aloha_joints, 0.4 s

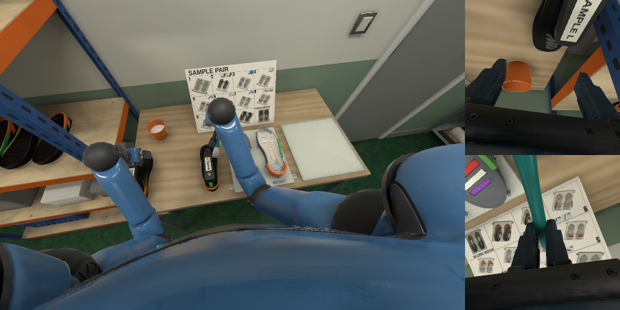R joints -27 22 122 -14 -113 32, 546 -35 181, 54 2 -84, 20 97 15, 15. L joints 13 5 139 0 -112 -14, 472 309 144, 51 12 -85, -3 99 13, 94. Torso joints 643. Base. Head -10 60. Camera 96 -11 702, 49 -9 -87, -18 -98 0
[0.234, 0.091, 2.422, 0.001, -1.961, -0.243, 1.00, -0.470, 0.386, 2.123, -0.246, -1.971, 0.559, 0.16, 0.643, 0.000, 0.000, 0.000, -0.177, 1.049]

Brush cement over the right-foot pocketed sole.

[0.233, 0.090, 2.423, -0.001, -1.961, -0.242, 1.00, -0.277, 0.283, 2.232, -0.231, -1.971, 0.226, 0.00, 0.643, 0.000, 0.000, 0.000, -0.179, 1.048]
